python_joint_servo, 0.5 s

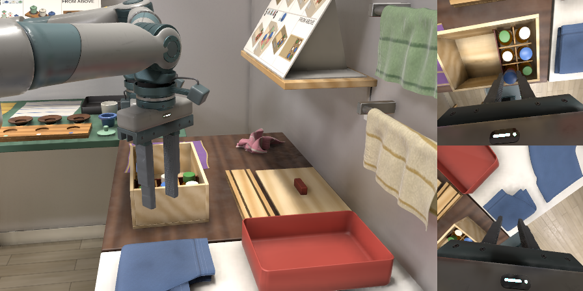R joints 123 68 -120 114 -78 86 -86, 509 -419 176, 0 1 -100, -77 -64 0, 44. L joints 100 -2 -97 96 99 -81 96, 489 -142 123, 0 0 -100, -1 -100 0, 36. Torso joints 625. Base. Camera 476 -1122 532, 18 92 -35, 98 -19 0
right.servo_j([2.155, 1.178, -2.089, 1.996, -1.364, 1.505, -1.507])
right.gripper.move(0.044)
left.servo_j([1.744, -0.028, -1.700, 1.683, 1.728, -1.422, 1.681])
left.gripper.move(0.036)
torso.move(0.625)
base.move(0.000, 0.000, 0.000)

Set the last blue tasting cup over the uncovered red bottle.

right.servo_j([2.155, 1.176, -2.088, 1.996, -1.362, 1.505, -1.505])
left.servo_j([1.740, -0.032, -1.702, 1.681, 1.723, -1.418, 1.684])
left.gripper.move(0.030)
